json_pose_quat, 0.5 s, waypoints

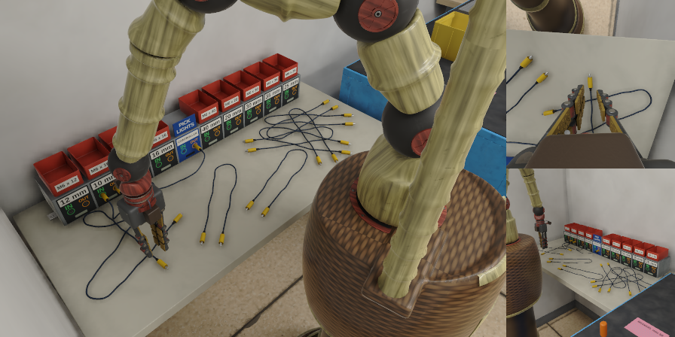R 512 249 72, 0 0 -100, 13 99 0, 26. Base. Camera -44 602 883, 43 -60 -68, -82 -57 -2
{"arm": {"position": [0.512, 0.249, 0.072], "rotation": [0.000, -0.065, -0.998, -0.001], "gripper": 0.026}, "base": [0.000, 0.000, 0.000]}

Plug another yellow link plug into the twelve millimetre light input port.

{"arm": {"position": [0.510, 0.248, 0.018], "rotation": [0.013, -0.060, -0.998, -0.002], "gripper": 0.000}}
